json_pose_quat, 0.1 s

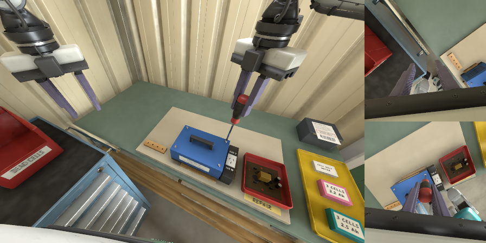R 456 -122 268, 0 0 -100, -79 -61 0, 29. L 400 350 256, 0 0 -100, 68 -74 0, 53. Base. Head 8 45. Camera 151 11 498, 70 10 -71, 14 -99 0
{"right": {"position": [0.456, -0.122, 0.268], "rotation": [0.001, -0.897, 0.442, 0.003], "gripper": 0.029}, "left": {"position": [0.400, 0.350, 0.256], "rotation": [0.001, 0.932, 0.362, 0.002], "gripper": 0.053}, "base": [0.000, 0.000, 0.000], "head": [0.138, 0.787]}

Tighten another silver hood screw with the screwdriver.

{"right": {"position": [0.456, -0.122, 0.267], "rotation": [0.000, -0.976, 0.220, 0.003], "gripper": 0.000}, "left": {"position": [0.400, 0.349, 0.256]}}
